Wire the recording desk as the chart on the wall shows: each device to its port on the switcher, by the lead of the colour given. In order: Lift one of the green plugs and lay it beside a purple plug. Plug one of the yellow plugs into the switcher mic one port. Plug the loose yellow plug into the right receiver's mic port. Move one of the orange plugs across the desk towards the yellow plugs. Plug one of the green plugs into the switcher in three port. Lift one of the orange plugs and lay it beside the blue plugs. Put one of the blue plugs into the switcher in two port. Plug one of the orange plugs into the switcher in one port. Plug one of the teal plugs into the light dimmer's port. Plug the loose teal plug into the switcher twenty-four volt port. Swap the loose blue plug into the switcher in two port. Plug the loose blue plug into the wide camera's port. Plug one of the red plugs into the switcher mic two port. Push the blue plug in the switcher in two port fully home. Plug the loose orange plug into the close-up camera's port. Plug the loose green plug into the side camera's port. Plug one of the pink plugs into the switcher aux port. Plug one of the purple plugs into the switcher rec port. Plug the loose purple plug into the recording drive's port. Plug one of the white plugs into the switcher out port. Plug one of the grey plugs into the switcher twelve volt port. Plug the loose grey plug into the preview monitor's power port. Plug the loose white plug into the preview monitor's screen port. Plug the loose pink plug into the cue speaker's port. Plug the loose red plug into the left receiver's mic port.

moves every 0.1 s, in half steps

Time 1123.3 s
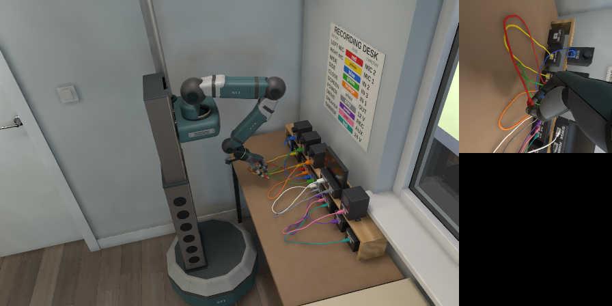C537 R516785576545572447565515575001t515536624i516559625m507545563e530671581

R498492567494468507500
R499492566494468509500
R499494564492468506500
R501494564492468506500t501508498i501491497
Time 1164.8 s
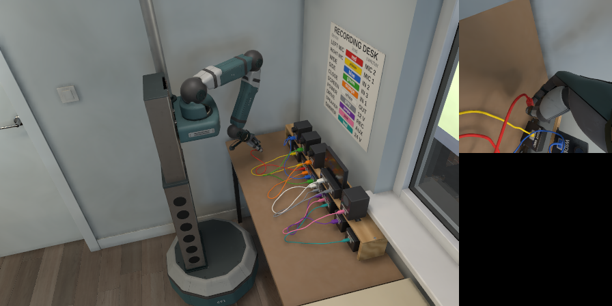C537 R514786629564575483509515598001t515536624i516558625m507545562e511660634

R495484402490520500500t501515495i503483493
R501492402494526501500t501516494
R504498404496530499500
R504502406499532498500
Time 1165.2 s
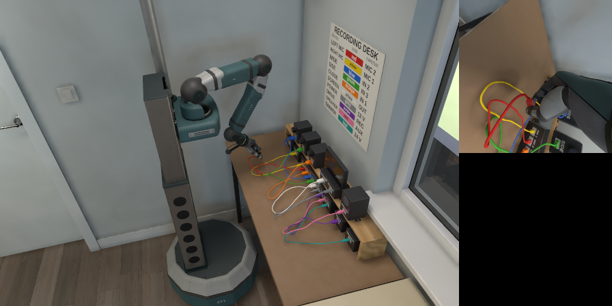C537 R514784609560574469525519595000t515536624i517558625m507545562e521662619

R503506410501534496500
R502508416503534495500t501514496i502485494
R502510422503534495500t501512497i502486495
R501514426504534493500t500506498i500492497
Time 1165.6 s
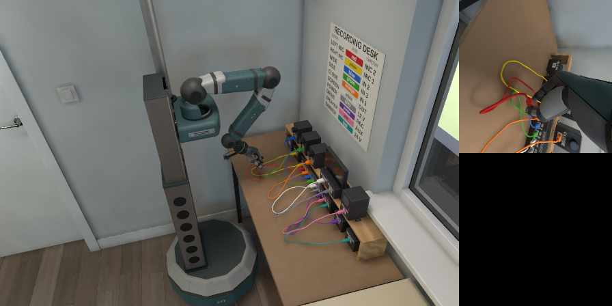C537 R514785591553573457548516586001t515536624i517558625m507545562e528669601

R500516430506534491500t500506498
R498516432506534491500t501507498i501491497
R498518432506536491500t500507498i501492497
R498518430507536489500i501492498
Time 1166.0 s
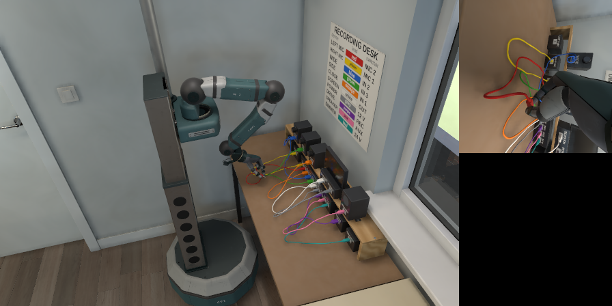C537 R513789576545573448569509572002t515535624i516558625m507545562e529678582

R500518432505534489500
R499520436504532491500
R500520440502528492500
R500520447499522494500
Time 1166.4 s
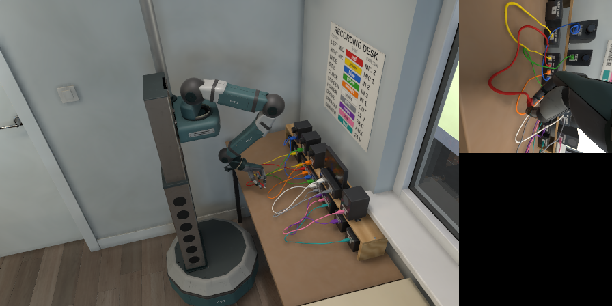C537 R513793563537572441584501554002t515535624i516558625m507545562e527684566

R501518451497518495500
R500518457497516497500
R502516459497514497500
R501516461496512499500
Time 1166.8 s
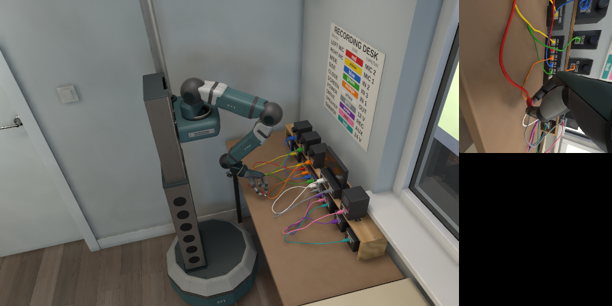C537 R513797553532570436590500544002t515535624i516558625m507545562e524688555

R501518461496512499500
R501518463496512499500
R502516466496510499500
R503514472496508499500
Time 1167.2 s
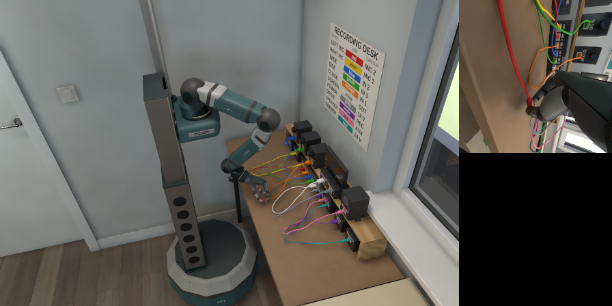C537 R513800546527568432593500537002t515535624i516558625m507545562e521690548

R500508482498506500500
R499502494
hold
hold
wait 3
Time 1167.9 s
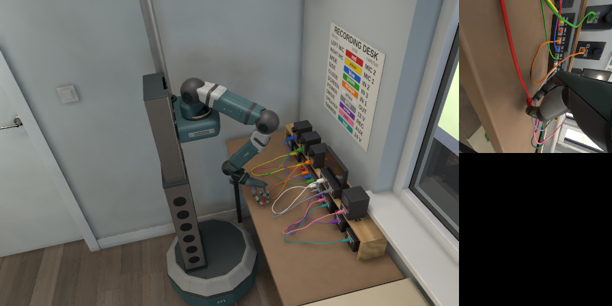C537 R513802543526567430594500534002t515535624i516558625m507545562e520690546

R494502490500504500500
R488502483500508500500
R485504478500510500500
R486504480500510500500
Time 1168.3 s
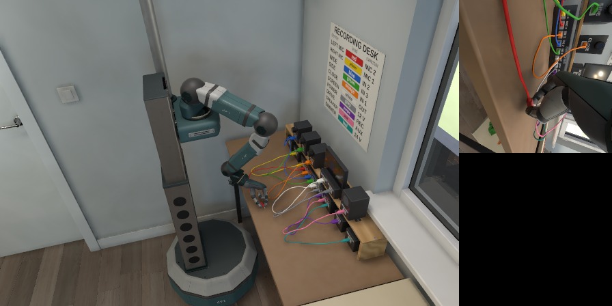C537 R511802539522567429596500529002t515535624i516558625m507545562e518691543

R491508486
R496510493
hold
Rt500505499i501494498
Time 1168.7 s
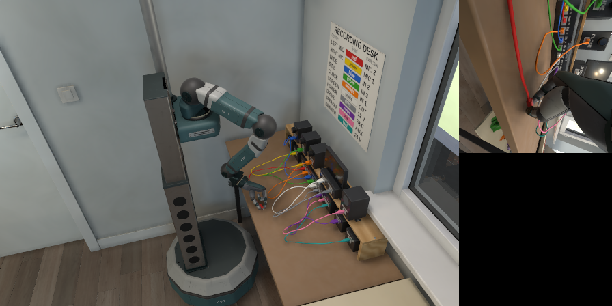C537 R510804538520567428596500527002t515535624i516558625m507545562e516692541

Rt500502499i500498499
Rt500499500i500501500
R500502498500500500500t500497500i500503500
Rt500495500i500505500
